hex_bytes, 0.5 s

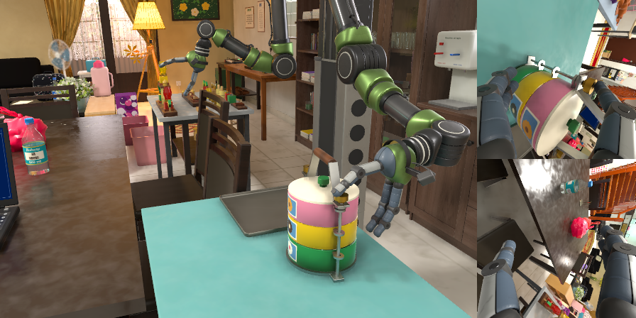R -267 201 1685, -80 59 -6, -59 -81 -5, 126, tips 0 -75 146, 12 74 147, -12 74 147. L 221 343 713, -66 69 -29, -64 -72 -27, 119, tips 0 69 145, 12 -67 147, -12 -68 147. Base. Camera 1288, -1 31 95, 100 3 0

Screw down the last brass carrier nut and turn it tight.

7F47FF80880080080000080080080080080080080080080093D7957998008008002B9800800800800800800800800800800800800
